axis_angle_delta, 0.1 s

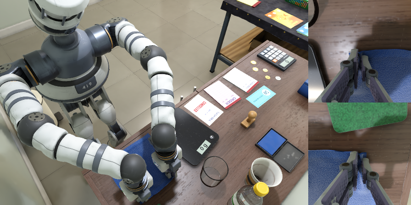R 555 -89 841, 3 1 -100, -4 -100 -1, 6. L 561 37 842, 14 5 -99, -4 -100 -5, 4. Camera 729 -173 1584, -47 39 -79, 64 77 0

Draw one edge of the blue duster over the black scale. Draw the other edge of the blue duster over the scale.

right position: -0.5 0.1 2.2; rotation: 0.71 -0.71 0.00 2.8; gripper: 0.6
left position: -0.5 0.3 2.1; rotation: -0.94 0.32 -0.08 4.1; gripper: 0.0
